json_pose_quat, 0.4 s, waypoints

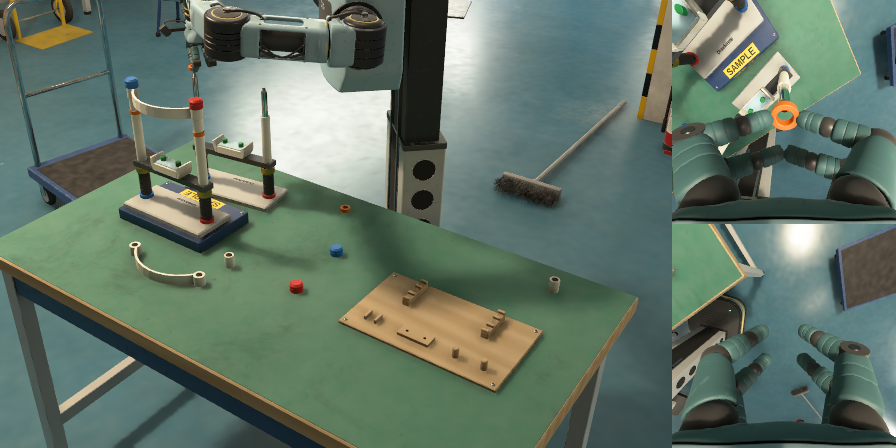R 429 -500 1050, 0 0 -100, 29 -96 0, 29, tips 18 -23 131, 19 23 131, -19 23 131, -19 -22 131. L 410 -90 1045, 1 0 -100, 16 -99 0, 18, tips 18 18 108, 19 -17 108, -19 -7 103, -19 8 103. Base. Camera 356 1846 1787, -12 -84 -52, -99 14 0
{"right": {"position": [0.429, -0.500, 1.050], "rotation": [0.000, -0.989, -0.145, 0.000], "gripper": 0.029, "thumb": [0.018, -0.023, 0.131], "index": [0.019, 0.023, 0.131], "middle": [-0.019, 0.023, 0.131], "ring": [-0.019, -0.022, 0.131]}, "left": {"position": [0.410, -0.090, 1.045], "rotation": [0.000, -0.997, -0.080, -0.004], "gripper": 0.018, "thumb": [0.018, 0.018, 0.108], "index": [0.019, -0.017, 0.108], "middle": [-0.019, -0.007, 0.103], "ring": [-0.019, 0.008, 0.103]}, "base": [0.000, 0.000, 0.000]}

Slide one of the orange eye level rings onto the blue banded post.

{"right": {"gripper": 0.030, "ring": [-0.019, -0.023, 0.131]}, "left": {"position": [0.409, -0.090, 1.032], "gripper": 0.004, "thumb": [0.018, 0.012, 0.104], "index": [0.019, -0.006, 0.102], "middle": [-0.019, -0.007, 0.102], "ring": [-0.019, 0.008, 0.102]}}
